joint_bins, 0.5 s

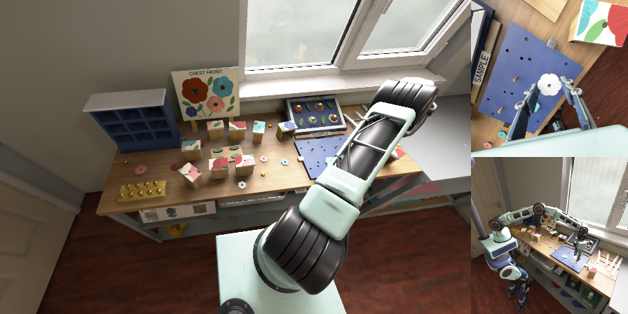R joints 49 66 -14 52 14 65 -17, 414 -541 100, -1 2 -100, -69 -72 -1, 53. Torso joints 374. Base. Head -8 54. Camera -7 124 740, 58 -8 -81, -14 -99 0

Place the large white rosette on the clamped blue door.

130 138 129 120 129 126 128 88 128 128 128 128 128 128
